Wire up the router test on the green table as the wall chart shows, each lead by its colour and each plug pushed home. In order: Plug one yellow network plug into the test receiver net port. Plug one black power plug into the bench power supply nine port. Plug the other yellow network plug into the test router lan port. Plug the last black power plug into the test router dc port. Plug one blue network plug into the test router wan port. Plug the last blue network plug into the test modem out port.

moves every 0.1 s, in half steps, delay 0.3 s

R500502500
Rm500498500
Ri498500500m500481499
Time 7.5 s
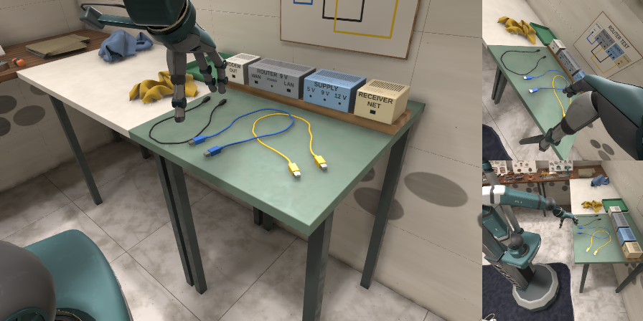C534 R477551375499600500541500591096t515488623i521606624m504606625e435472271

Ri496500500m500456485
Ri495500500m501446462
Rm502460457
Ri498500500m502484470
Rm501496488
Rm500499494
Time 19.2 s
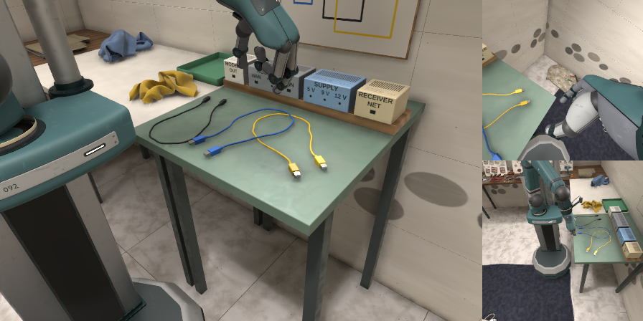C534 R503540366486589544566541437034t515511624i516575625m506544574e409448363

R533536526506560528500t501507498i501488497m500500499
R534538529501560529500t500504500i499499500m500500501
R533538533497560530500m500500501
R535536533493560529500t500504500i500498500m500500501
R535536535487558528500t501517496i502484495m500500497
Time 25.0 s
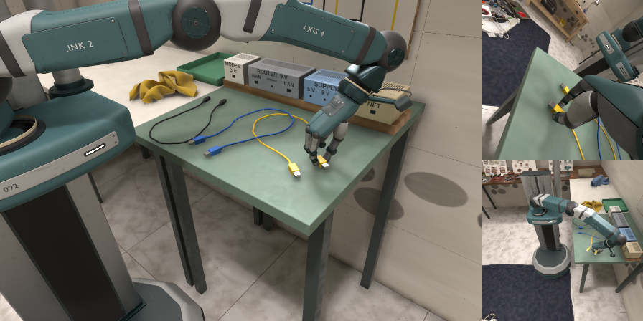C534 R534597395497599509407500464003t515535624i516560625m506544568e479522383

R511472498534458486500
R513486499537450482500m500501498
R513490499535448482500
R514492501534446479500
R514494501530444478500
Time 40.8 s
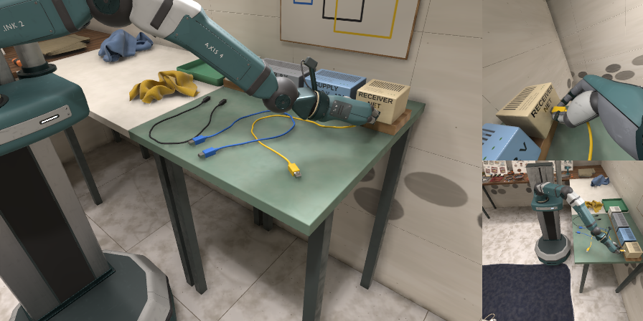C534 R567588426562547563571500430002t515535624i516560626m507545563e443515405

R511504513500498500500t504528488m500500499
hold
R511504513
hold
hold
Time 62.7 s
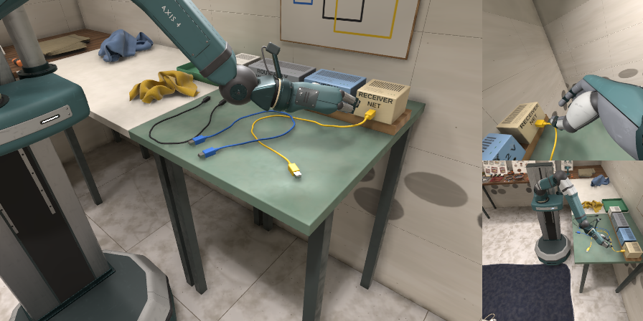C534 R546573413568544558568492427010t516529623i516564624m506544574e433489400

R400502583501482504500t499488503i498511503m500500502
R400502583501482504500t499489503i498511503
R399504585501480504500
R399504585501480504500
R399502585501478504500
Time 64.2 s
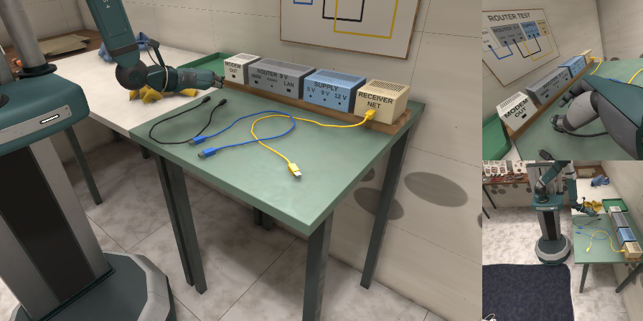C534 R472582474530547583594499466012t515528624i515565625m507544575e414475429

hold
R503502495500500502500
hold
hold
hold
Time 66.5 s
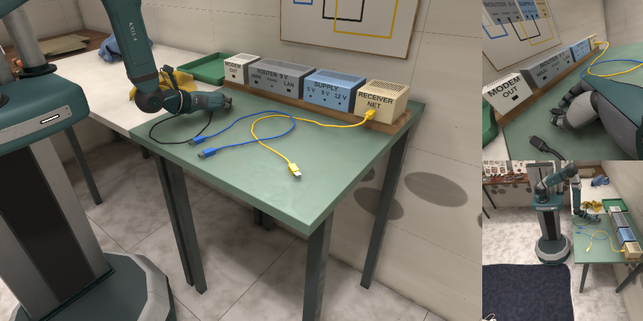C534 R476599480528547583595499468012t516528624i515565625m507544575e423490436

R503504497
Ri500494500
Rt499505500i501494500
R503502495t499505500i501494500
Rt499503500
Rt499504498i500495498m500500499
Rt500506497i501493497m500500497
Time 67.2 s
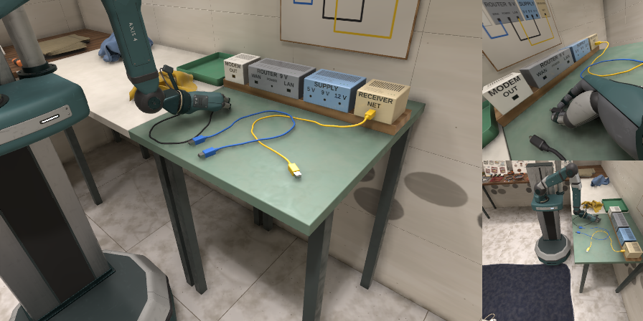C534 R476599480528547583595499468003t516533625i516560626m507544575e423490436

Rt500505498i501495498
Rm500500497
Rm500500497
Rm500500497
hold
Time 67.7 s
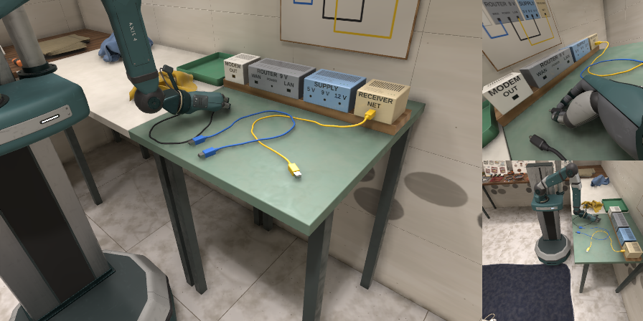C534 R476599480528547583595500468001t516534624i516557625m507544572e423490436

R503504495504500499500m500500498
R503504495507502498500
hold
hold
R504504493502500500500
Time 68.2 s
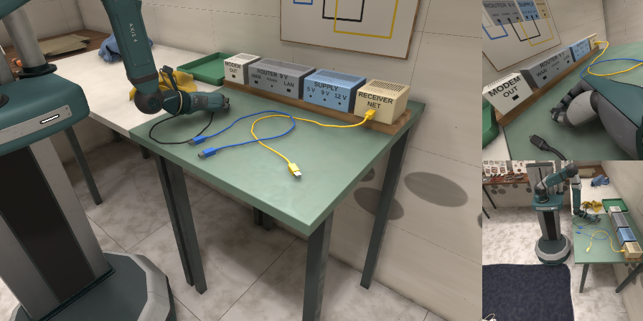C534 R476599480529546584595500468002t516534624i516558626m507544568e423491436

hold
hold
Rt499506499m500500499
Rt499505499
Rt499506498
R505500495t500508498i501493498m500500499
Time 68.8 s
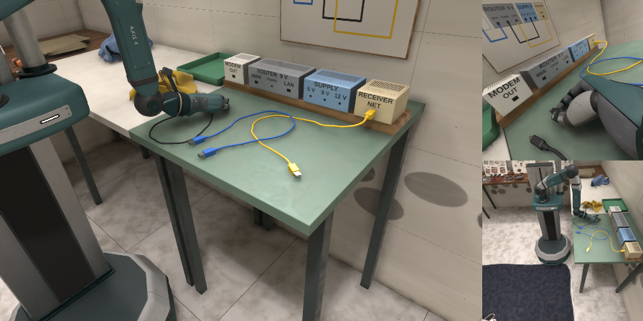C534 R476599480530544585594500467002t517534624i516557626m507544568e424492437

R506488493500500500500t500511496i502490496m500501498
R509472490t500509497i501491497m500500497
R513456487500502500500t500506498i500494498m500500498
R518444484500502500500
R532444469496506499500
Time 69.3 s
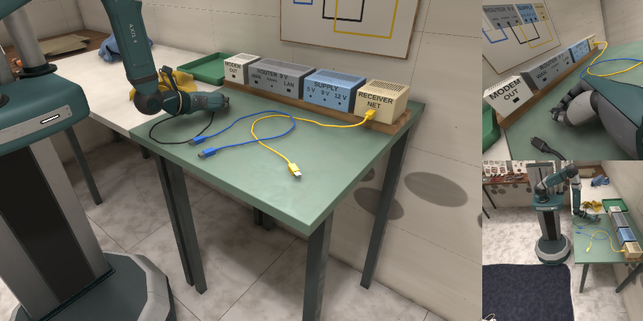C534 R476597479530544585594500467001t516535624i516558625m507545566e423491436

R551450453492508498500
R566460440490512500500
R574468432488512499500
R580472427486512499500i501493498
R580474427488512499500
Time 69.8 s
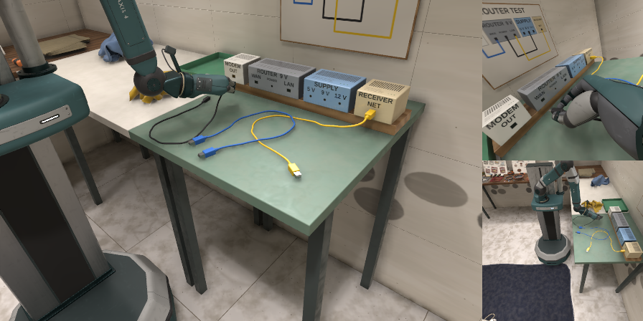C534 R484584472535547581592497462001t516535624i516558625m507544564e419479429

R569478435490510500500t501507498
R554484445492508500500t501508498i501491497
R539490460494506499500t501507498i501493497m500501499
R526494471496504499500t501506499i501494498
hold
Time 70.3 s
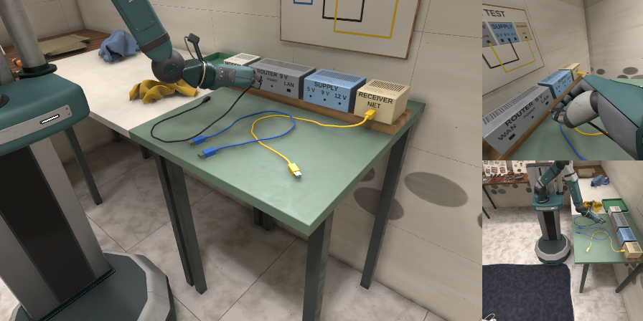C534 R502577457543555572588492453001t516535624i516558626m507544564e418474419

R507502489m500499501
hold
hold
hold
hold
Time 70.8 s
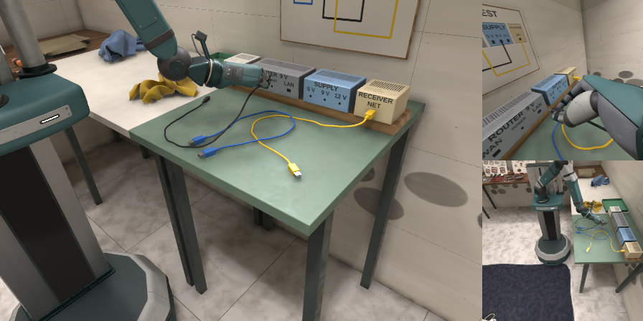C534 R506576453545556569587491451001t516535625i516558625m507545564e419474416

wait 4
B504500500
B516500501
R504504493 B532500502
B545500503
B551500503
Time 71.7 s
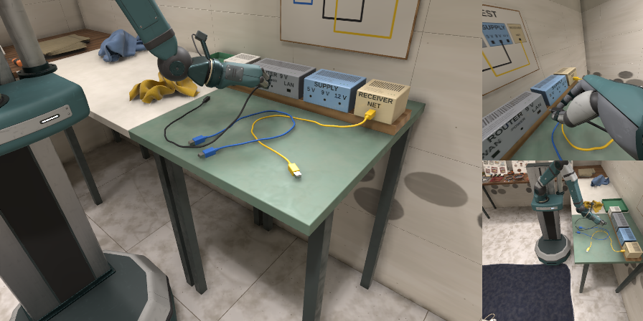C534 R507575452545556569587491451001t516535625i516558625m507544565e419474415

B549500503
B540500503
B527500502
hold
hold
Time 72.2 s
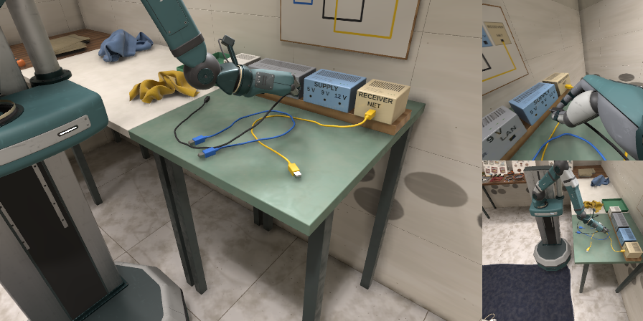C534 R524576437544556570587491452001t516535625i516558625m507544565e436474401

hold
hold
hold
hold
hold
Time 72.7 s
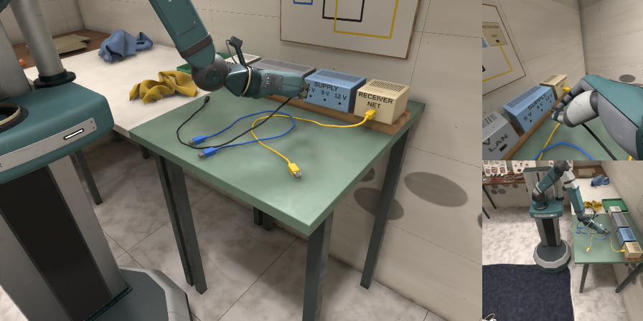C534 R527576435544556570587491452001t517535625i516558625m507544565e441474397

hold
hold
hold
hold
hold
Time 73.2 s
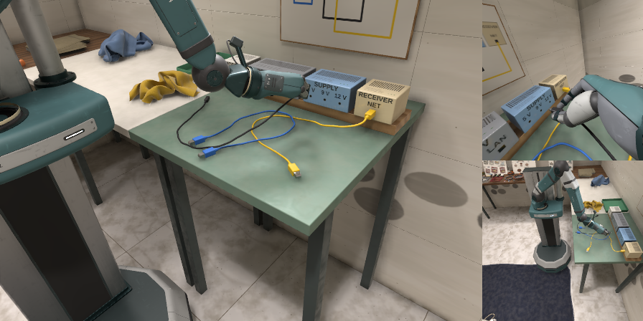C534 R527576435544556570587491452001t517535625i516558625m507544565e441474397

hold
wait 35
R521526505511502507500
R540550520522506511500
R550556522520506511500t500507498i501493498
R548546514513504507500t500509497i501492497m500501499
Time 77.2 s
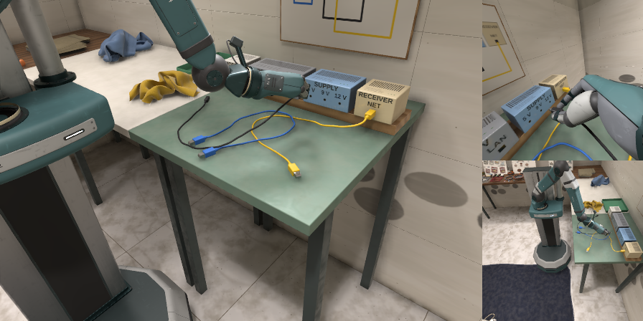C534 R527576435544556570587491452001t517535625i516558625m507544565e441474397

R538532505507502504500t500510497i502490497
R529522501t500511496i502489496
R521514497t500510497i501490497m500500499
R514510491t500506498i501494498
R511506490
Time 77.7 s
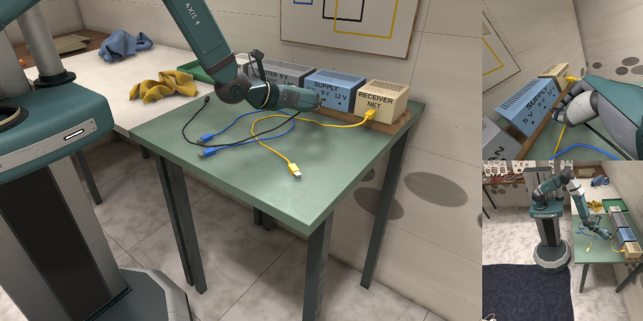C534 R536586441543550575585504448001t517535624i516558625m507545564e449486401

R507504489m500500501
hold
hold
hold
hold
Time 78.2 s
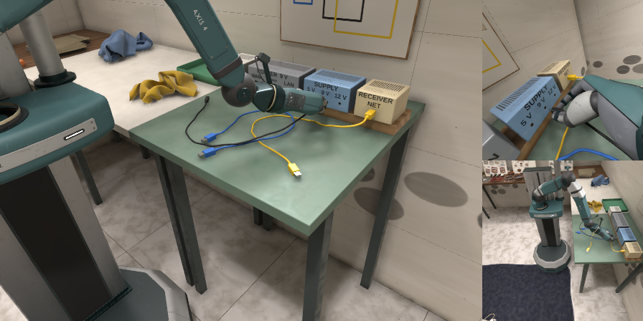C534 R540588443543550575585504448002t516535624i516558625m507545563e451489402

hold
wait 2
R505502489
R505502487
hold
hold
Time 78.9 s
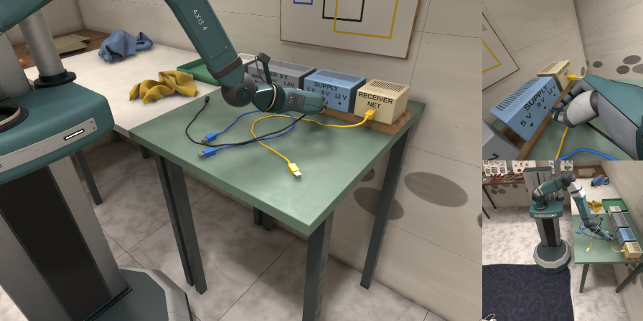C534 R540588443543550575585504448002t516535624i516558625m507545564e451489402

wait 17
Rt501506498
hold
hold
hold
hold
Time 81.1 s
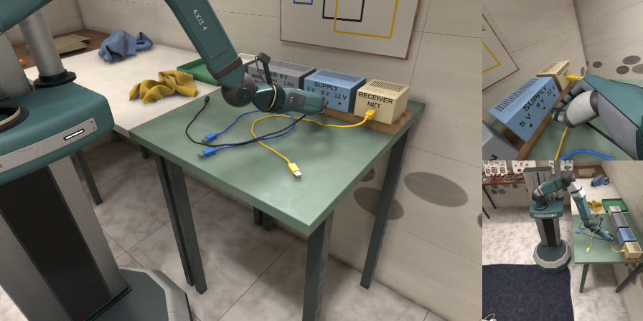C534 R540588442544550575585504448002t516535624i516558625m507545564e451489401

hold
hold
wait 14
R509502496500498500500
R512502501498498500500
R516502502
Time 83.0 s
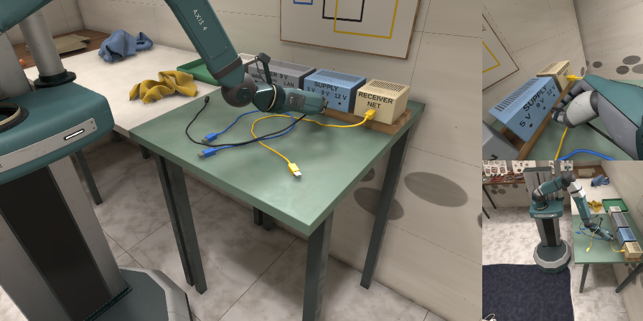C534 R540588442544550575585504448002t517535624i516558625m507545564e451489401

R516502502500498502500
R514502501507502504500
R511502498517506508500
R505504495527514515500
R503504495537518519500t501508498i500493498
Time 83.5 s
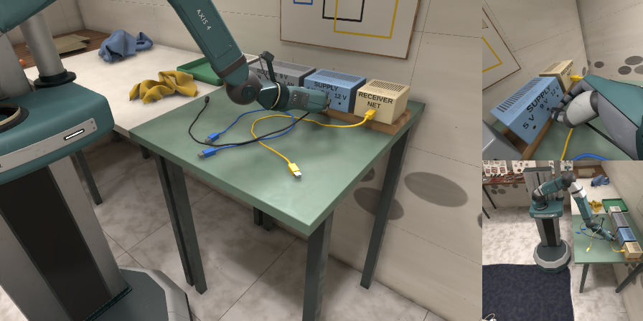C534 R542588444543551575586504449002t517535624i516558625m507545564e451490402

R504504493537518519500t502509497i501491497m500500499
R506504493529516515500t502510497i502490497
R506504493520510511500t502511496i502488496
R506502493513506507500t501512496i502487495
Rt501513496i502486495
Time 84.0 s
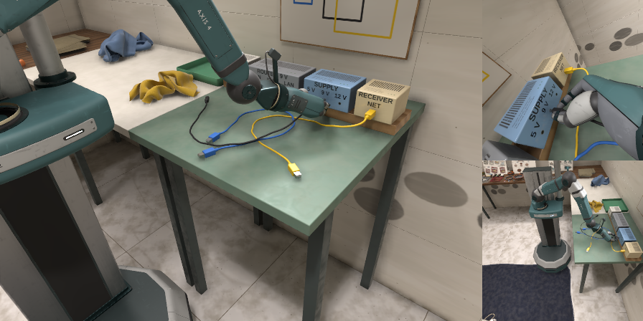C534 R542588446547536580576530442001t517536624i516558625m507545564e451490403

hold
hold
hold
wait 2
Rt502519493i503481492
Rt503520492i504479491
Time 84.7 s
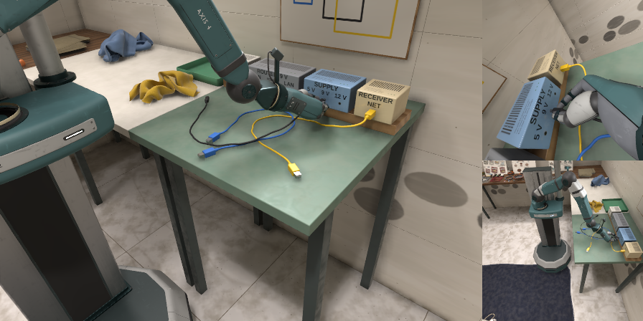C534 R542588446549532581572538441000t517536624i516558625m507545563e451490403

R508502494
R510502494t502520492
R511502497
R511502498
R513502499
R513502499
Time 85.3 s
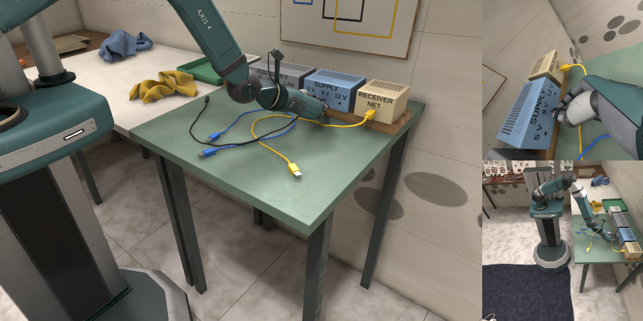C534 R542588446549532581572538441000t517537624i516558625m507545563e451490403

R512502501
R514502501
R516502502
R516502504500498498500
R515502506
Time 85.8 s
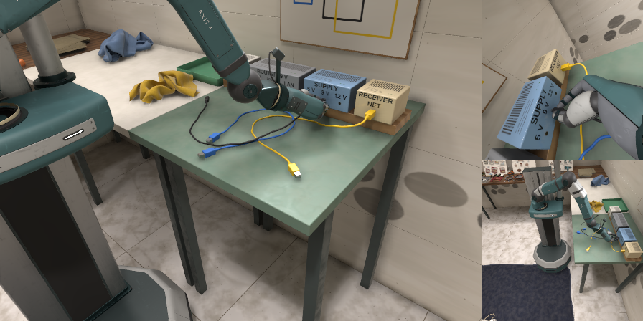C534 R543589447549532581572538442000t516537624i516558625m507545563e451491404

R515500506
R517500506t502519493
hold
R512502503
hold
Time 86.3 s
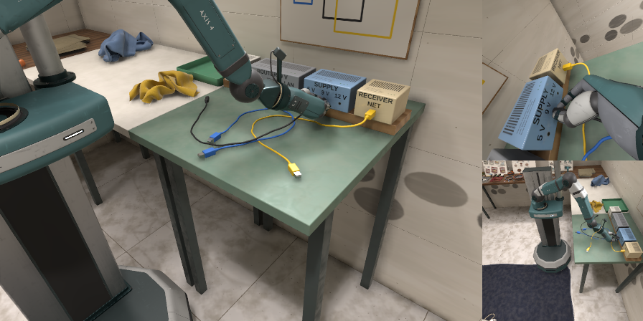C534 R544588448549532581572538442000t516537623i516558625m507545563e451491404

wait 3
R507502498
R502504492
R501504488500500500500
R499504487
R499502487
hold
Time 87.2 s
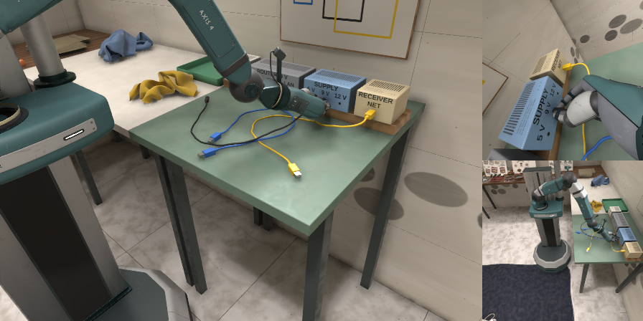C534 R543588447549532581572537442000t516537624i516558625m507545563e451491404

R501502488
hold
hold
Rt500510497i502488496
Rt500501500i500500501
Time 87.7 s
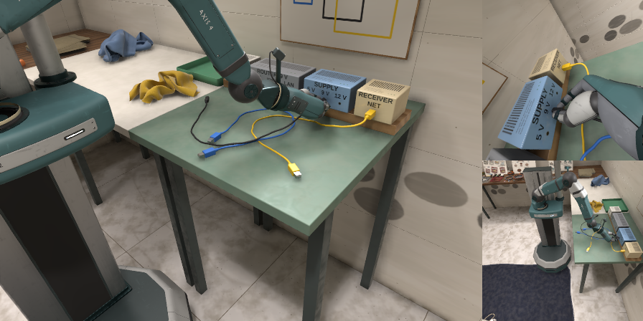C534 R543589447549532581572537442000t517537624i516558625m507545563e451491404

Rt500498500i500502500
R499502487t500496499i499504499
R495500480502500500500t500490500i500509499m500500502
R487498470502502500500t499490500i499510499m499501504
R479494460500502500500i500506500m499500505
R472488454500502500500m500500506
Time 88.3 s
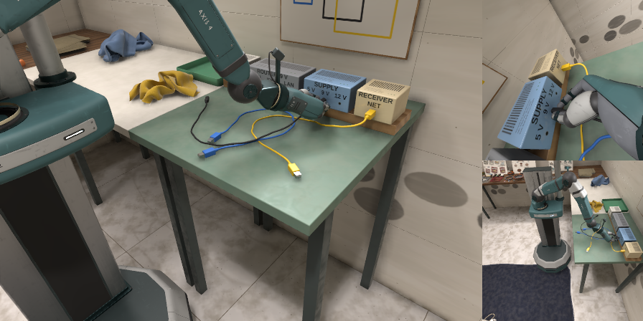C534 R543588447549532581572537442003t517535624i516561626m507545563e451490404

R464476446500504500500
R460464443502506500500m500500502
R464460446m500500502
R472464454500504500500
R483476467
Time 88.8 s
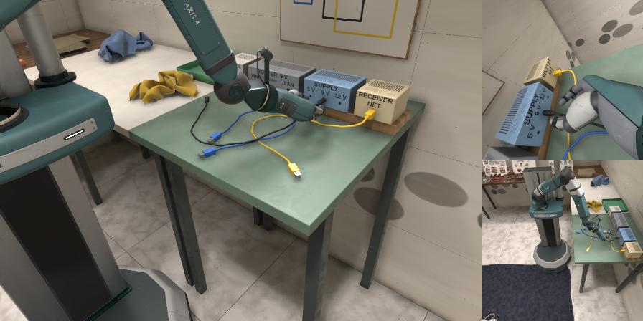C534 R537586440551532580570537440018t516525624i515570625m506545570e448484400

R491486477m500499501
R498496483
Rm500499501
Rm500500501
Rm500500501
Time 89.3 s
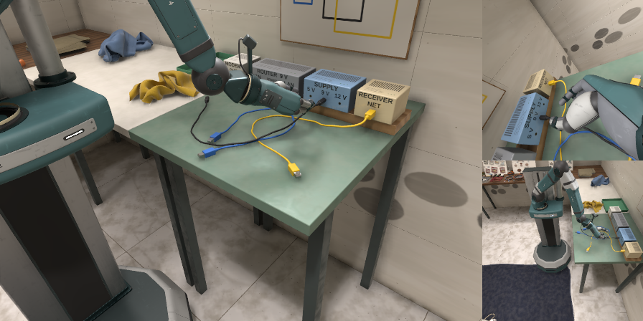C534 R528577430555532578568537437018t516525624i516570625m507545572e441474396

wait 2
R503502480504506515500t500502500i500498500
R501502471509512531500t500510498i501489498m500500498
R499498463512520544500t500504499i500496499m499500500
R498498456514526553500t500511497i501489497m500500498
R499498454513530557500t499495501i499505501m500500502
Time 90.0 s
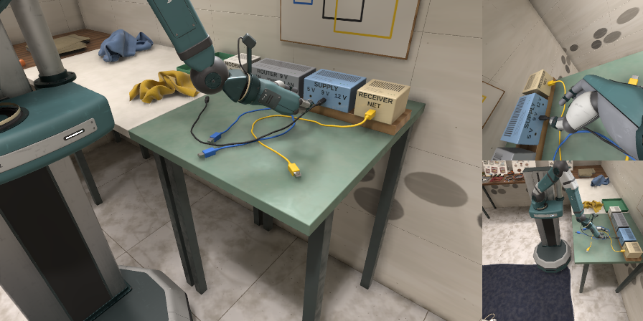C534 R528577429555533577565541436017t516525624i516569625m507544574e440473395

R497498452511532556500
R497498452509534556500t500493502
R499500452507536555500
R501498455505538555500
R500498457501540554500
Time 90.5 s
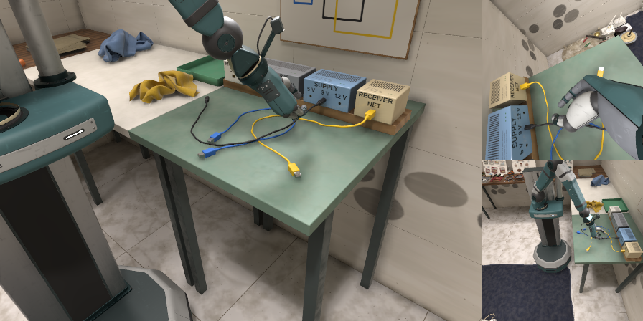C534 R526576421554549568524569432011t515529623i516565625m506544574e434466391

R498500456499540553500
R500500459496540552500
R501500461494542552500
R501502463490542551500
R500504467488542551500
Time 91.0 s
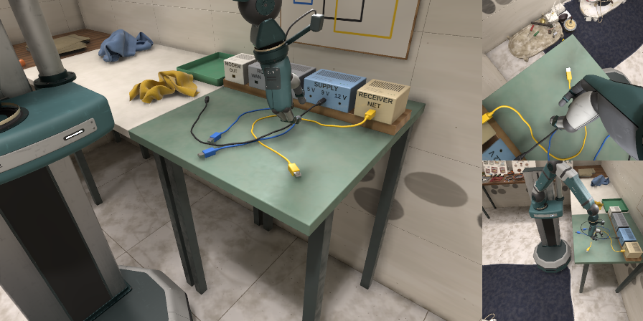C534 R524576411547572551465569436015t515526624i515568625m506544575e437469389

R501510469484542550500
R502522467480540549500
R500536465478538546500
R500552465480532538500
R501562469485524529500
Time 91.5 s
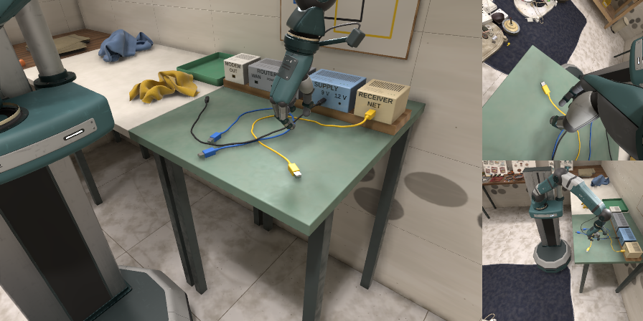C534 R522576401525593529419536454015t515526624i515568625m506544575e451484389

R501556478489514518500
R503538486493508511500
R504518493
R503510497
R504506499500500500500
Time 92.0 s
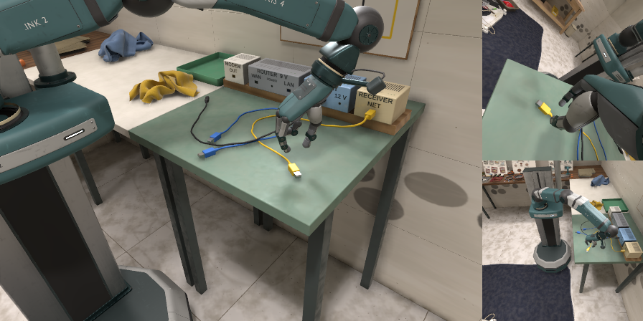C534 R520587392500599511403502474015t515526624i515568625m506544575e463511387

R504504499
hold
hold
hold
hold
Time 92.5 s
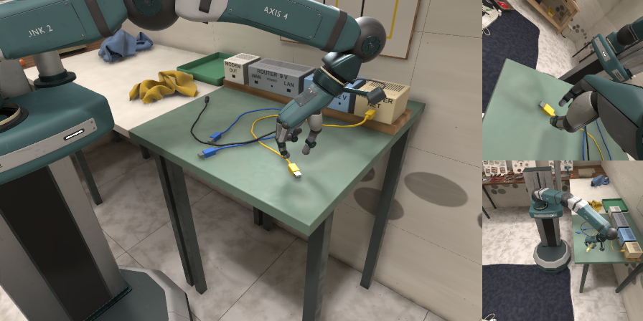C534 R520590392498600510403500476015t515526624i515568625m506544575e464514387

R504502499
R504502501
hold
R504504501
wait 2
R500520490
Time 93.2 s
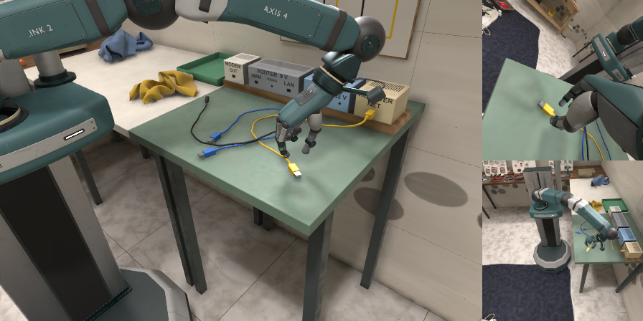C534 R520589392498600510403500476015t515526624i515568625m506544575e464514387

R496536483500502500500
R498540483
R500532492500502500500
R503524497
R504516499
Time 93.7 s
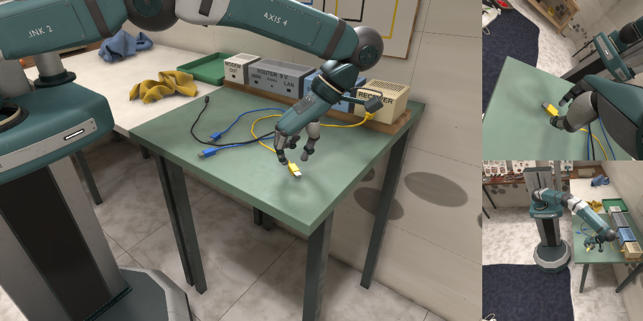C534 R519594390498600510403500477015t515526624i515568625m506544575e464515386

hold
hold
hold
R503504497t500505500i500496500
hold
Rt500505500i500496500
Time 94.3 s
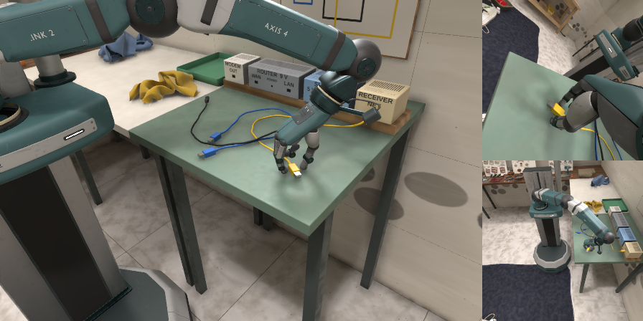C534 R519598390498600510403500477015t515526624i515568625m506544575e465517386

R505506497t500504500i500496500
Ri500496500
Rt500504500i501495500
Rt500504500i501494500
Rt499500500i500497500
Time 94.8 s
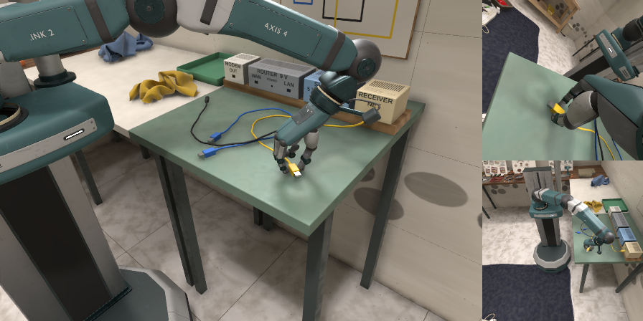C534 R519598390498600510403500477007t515532624i515564625m506544575e465517386

Rt500505498i501493497m500500499
Rt501511496i502487495m500500497
Rt502515495i503484494
Rm500500497
R505500497m500500497
